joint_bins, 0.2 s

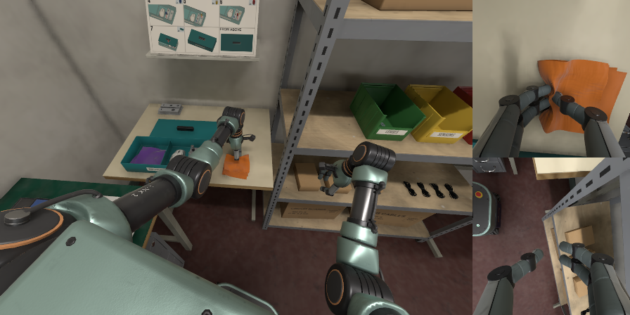R joints 27 -9 88 4 -102 -6, 593 -134 897, 21 21 -95, 96 15 25, 24, tips 0 -21 146, 12 20 146, -12 20 147. L joints 48 1 41 4 -87 20, 654 237 819, 4 -5 -100, -94 -35 -1, 0, tips 0 9 144, 12 -8 146, -12 -7 147. Torso joints 733. Base. Head 22 50. Camera 125 29 1490, 59 24 -77, 37 -93 0

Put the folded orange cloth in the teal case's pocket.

128 128 128 128 128 128 49 128 128 128 128 128 128 128 128 128 128 128 128 128 128 128 0 128 128 128 128 128 128 128 128 128 128 128 128 128 128 128
